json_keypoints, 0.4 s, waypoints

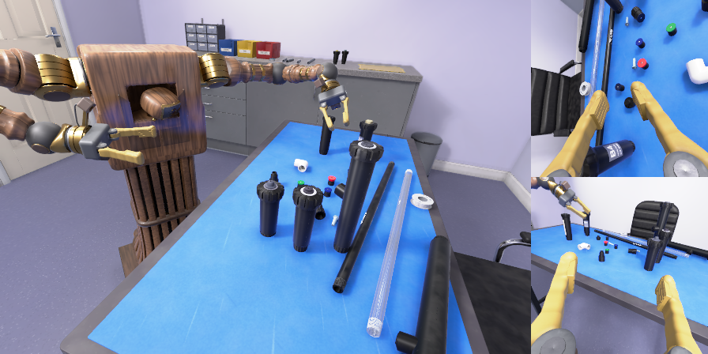R 369 -81 164, 46 89 -7, 87 -46 -17, 100. L 453 480 158, 73 -35 -59, -65 -61 -44, 30. Camera 999 -163 418, -71 49 -50, 54 84 4
{"right": {"points": [313.8, -187.7, 172.7, 316.8, -53.5, 174.8, 421.1, -109.3, 154.2]}, "left": {"points": [365.6, 522.3, 228.3, 436.6, 464.6, 146.7, 469.5, 495.4, 169.0]}}

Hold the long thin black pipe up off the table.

{"right": {"points": [314.1, -187.4, 172.5, 317.0, -53.2, 174.5, 421.3, -108.9, 153.9]}, "left": {"points": [528.6, 441.3, 214.9, 564.8, 426.5, 98.7, 604.5, 450.1, 118.9]}}
